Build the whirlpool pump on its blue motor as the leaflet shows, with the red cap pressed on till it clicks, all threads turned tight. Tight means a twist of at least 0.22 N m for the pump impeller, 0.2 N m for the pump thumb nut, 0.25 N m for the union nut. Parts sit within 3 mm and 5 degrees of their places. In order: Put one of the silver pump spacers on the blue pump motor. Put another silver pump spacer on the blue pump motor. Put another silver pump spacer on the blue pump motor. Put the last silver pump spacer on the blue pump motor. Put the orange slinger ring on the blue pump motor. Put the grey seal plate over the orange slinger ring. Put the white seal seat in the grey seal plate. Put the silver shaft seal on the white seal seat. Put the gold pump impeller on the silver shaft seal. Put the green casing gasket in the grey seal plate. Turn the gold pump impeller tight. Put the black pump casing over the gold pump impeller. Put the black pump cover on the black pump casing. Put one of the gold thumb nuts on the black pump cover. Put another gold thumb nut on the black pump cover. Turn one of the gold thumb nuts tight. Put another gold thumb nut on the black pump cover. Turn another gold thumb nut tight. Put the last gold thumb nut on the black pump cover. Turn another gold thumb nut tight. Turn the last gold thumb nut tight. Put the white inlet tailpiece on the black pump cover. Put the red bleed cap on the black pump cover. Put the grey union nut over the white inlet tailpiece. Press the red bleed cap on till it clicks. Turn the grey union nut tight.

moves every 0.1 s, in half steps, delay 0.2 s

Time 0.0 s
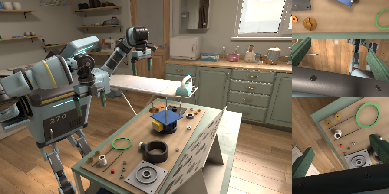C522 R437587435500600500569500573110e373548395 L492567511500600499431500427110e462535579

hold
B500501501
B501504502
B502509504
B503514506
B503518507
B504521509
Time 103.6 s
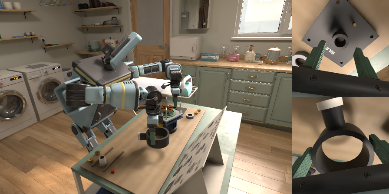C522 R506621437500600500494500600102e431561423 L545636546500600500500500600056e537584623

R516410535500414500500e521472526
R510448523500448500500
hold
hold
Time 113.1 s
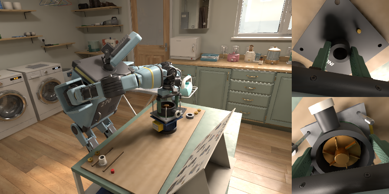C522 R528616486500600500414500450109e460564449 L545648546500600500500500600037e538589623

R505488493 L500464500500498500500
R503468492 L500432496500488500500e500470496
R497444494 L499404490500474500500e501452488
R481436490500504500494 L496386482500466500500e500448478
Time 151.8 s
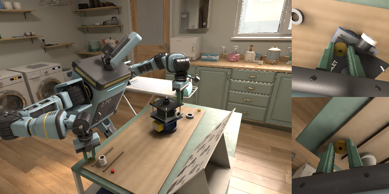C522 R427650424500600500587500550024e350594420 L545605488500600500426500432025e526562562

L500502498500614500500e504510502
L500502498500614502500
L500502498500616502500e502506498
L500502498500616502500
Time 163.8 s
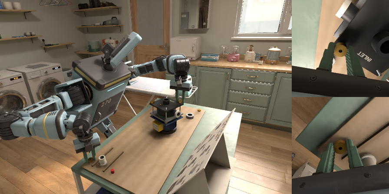C522 R427650424500600500587500550024e350594420 L545606488500600500426500567023e528566562

L498500498502612502500e500508496
L498502498502612502500
L498502498502614502500e499506494
L498502498502614502500
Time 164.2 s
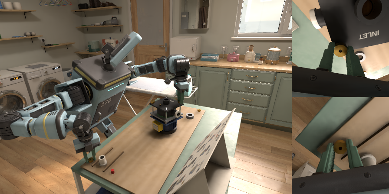C522 R427650424500600500587500550024e350594420 L545606488501600500502500600023e528568562

L498502500502612502500e500502498
L498502500502612502500
L498502500502598502500
L498502500502556502500
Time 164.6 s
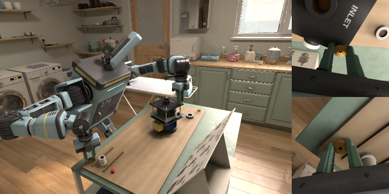C522 R427650424500600500587500550024e350594420 L545606488500600499577500564023e528569562

hold
hold
L498500500500452500511
L498500500500404500500e498492500
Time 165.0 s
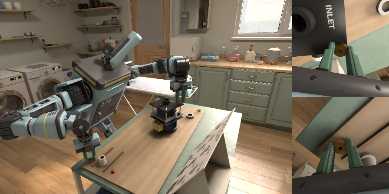C522 R427650424500600500587500550024e350594420 L545606488500600500595500533023e528570561

L498502500500388500500
L498502500500386498500e498492500
L498502500500386498500
L500498500500388500500e496490502
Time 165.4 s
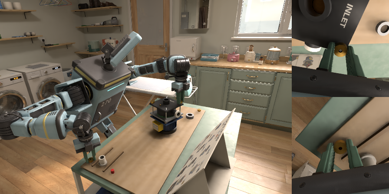C522 R427650424500600500587500550024e350594420 L545606488500600500554500584031e528568561

L502498500498388500500
L502498500500388498500
L500500500500386498500e498494500
L500500500500384498500
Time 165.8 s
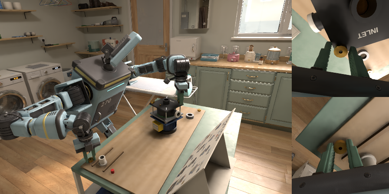C522 R427650424500600500587500550024e350594420 L545606488500600500471500596034e528567561

L500500502500382500500e496488502
L500500500498382500500
L500498500498382498500
L500500500500382500500e496490500
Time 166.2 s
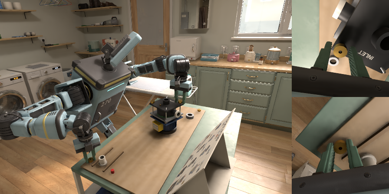C522 R427650424500600500587500550024e350594420 L545606488500600500407500538034e527565562

L500500500500384500500
L500500500500382498500
L500502500500382498500e494488503
L502500500500382498500
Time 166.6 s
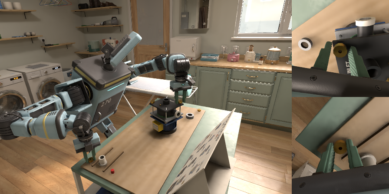C522 R427650424500600500587500550024e350594420 L545606488500600500412500452034e526563562

L500498500498382500500
L500498500498382500500e496488500
L500500502500382498500
L500500500500382498500e492484501
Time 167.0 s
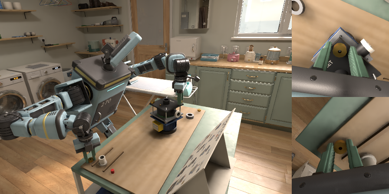C522 R427650424500600500587500550024e350594420 L545606488500600500484500401034e525561562

L500500500498382498500
L500500500498384498500
L500502500500382500500e490486499
L500500500500382500477
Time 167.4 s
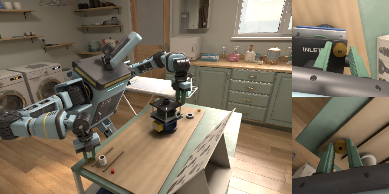C522 R427650424500600500587500550024e350594420 L545606488500600500567500426034e524558562

L500498500500414498500
hold
L500500500500524500500
L500500500500578500500e504504500
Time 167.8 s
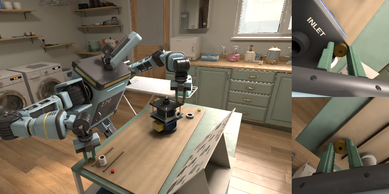C522 R427650424500600500587500550024e350594420 L545606488500600500599500488025e523556561

L500500500500610502500
L500500500500618502500
L500500500500618502500e506510501
L500500500502618502500
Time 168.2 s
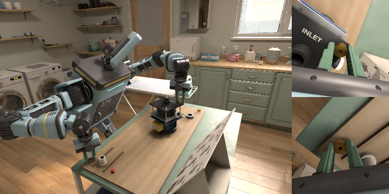C522 R427650424500600500587500550024e350594420 L545606488501600500575500433025e524558562

L500500500502618502500
L500500500502618502500
L500500500502618502500e502508498
L500500500502618502500
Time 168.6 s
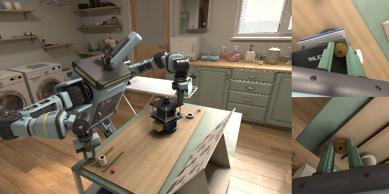C522 R427650424500600500587500550024e350594420 L545606488500600500494500400025e526561562

L500500498502618502500
L500500498502618500500e502510498
L500500498500618500500
L500500498500618502500
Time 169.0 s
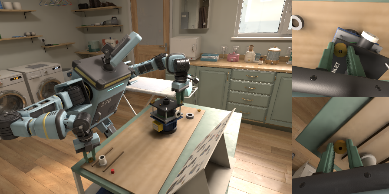C522 R427650424500600500587500550024e350594420 L545606488500600500418500442025e526563562

L500500498500618502500e502506498
L500500498500618502500
L500500498500618502500
L500500498500618502500e502508498
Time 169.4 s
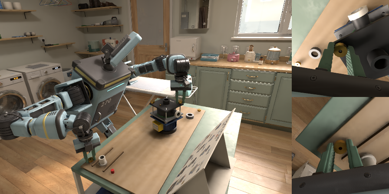C522 R427650424500600500587500550024e350594420 L545606488500600500404500528025e527565562

L500500498500616502500
L500500498502614502500
L500500498502614502500e498504498
L498502498500614500500
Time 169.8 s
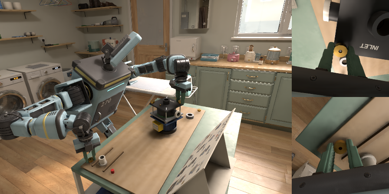C522 R427650424500600500587500550024e350594420 L545606488500600500461500592025e528568561

L498502498500612500500
L498502498500612502500e502508498
L498502498502612502500
L500502500502614502500e500506496
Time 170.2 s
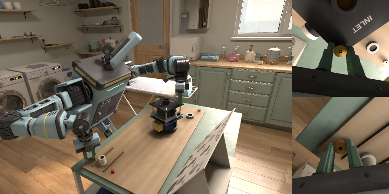C522 R427650424500600500587500550024e350594420 L545606488500600500544500590025e528569562

L500502500500598502500
L500502500500556500500
hold
hold
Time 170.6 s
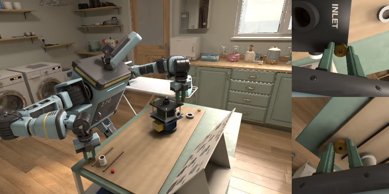C522 R427650424500600500587500550024e350594420 L545606488500600500594500535025e528570561

L500502500500452500510e498492502
L500502500500404500509
L500500500500388498500
L500500500500388498500e498494502
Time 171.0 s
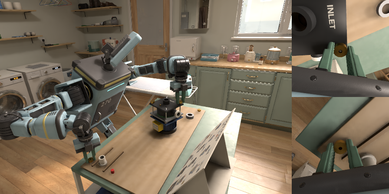C522 R427650424500600500587500550024e350594420 L545607488500600500584500554033e528569561

L500500500498388498500
L500498500498388498500
L500498500500388500500e496490500
L500500500500388500500
